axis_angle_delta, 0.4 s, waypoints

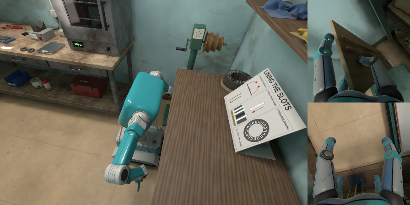R 103 -470 358, -25 1 -97, 86 45 -22, 126, tips 0 -73 123, 72 0 123, 0 72 123, -72 0 123. L 668 410 505, 78 17 -61, 14 -99 -9, 3, tips 0 5 122, 75 0 122, 0 -12 122, -89 0 115. Base. Camera 271 -837 1605, -11 70 -71, 98 19 3

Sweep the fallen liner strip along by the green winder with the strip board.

right position: 0.0 0.0 0.0; rotation: 0.16 -0.99 -0.05 0.1; thumb: 0.0 0.0 0.0; index: 0.0 0.0 0.0; middle: 0.0 0.0 0.0; ring: 0.0 0.0 0.0
left position: -0.2 -0.4 0.2; rotation: 0.18 -0.20 -0.96 2.6; gripper: 0.0; thumb: 0.0 -2.2 -1.7; index: 0.0 0.0 0.0; middle: 0.0 3.5 -3.2; ring: 0.4 0.0 0.3
base: 0.0 0.0 0.0
